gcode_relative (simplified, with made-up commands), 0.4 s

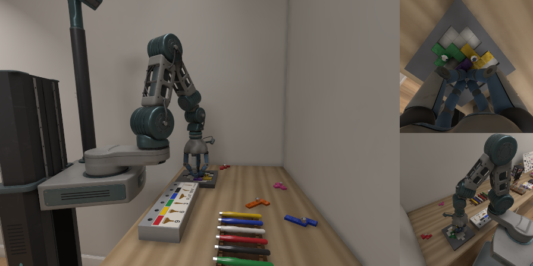R 392 142 42, 0 0 -100, -30 -95 1, 8, tips 0 -13 157, 14 0 157, 0 15 157, -13 0 157. Base. Camera 291 -712 340, 14 98 -13, 99 -14 -3

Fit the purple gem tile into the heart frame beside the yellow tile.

G91 G1 X0.1 Y-0.1 Z-4.6 A0.0 B0.0 C0.0 S0.0
